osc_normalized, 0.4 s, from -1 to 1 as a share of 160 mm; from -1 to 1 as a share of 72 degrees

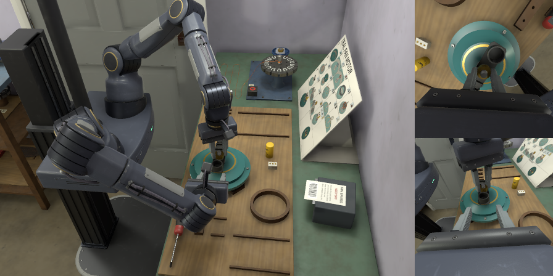R 454 -238 134, 1 91 -42, 100 -1 0, 52. L 454 -107 107, 0 0 -100, -90 -43 0, 28. Base. Camera 605 -987 958, -15 74 -66, 99 15 -6

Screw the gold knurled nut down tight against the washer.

[0.000, 0.000, 0.000, 0.000, 0.000, 0.000, 0.05, -0.005, 0.002, -0.002, -0.002, 0.001, -0.679, 1.00, 0.000, 0.000, 0.000]
